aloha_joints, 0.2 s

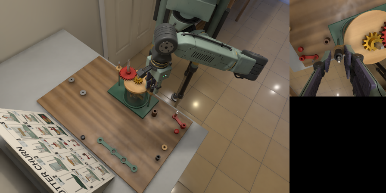R joints -62 104 61 123 -119 -106 148, 569 -17 188, 0 0 -100, -60 -80 0, 27. Torso joints 619. Base. Camera 1025 50 807, -54 -11 -84, -36 93 11
[-1.082, 1.814, 1.058, 2.146, -2.071, -1.842, 2.587, 0.23, 0.619, 0.000, 0.000, 0.000]

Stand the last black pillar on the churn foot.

[-1.074, 1.830, 1.030, 2.119, -2.094, -1.866, 2.588, 0.23, 0.619, 0.000, 0.000, 0.000]
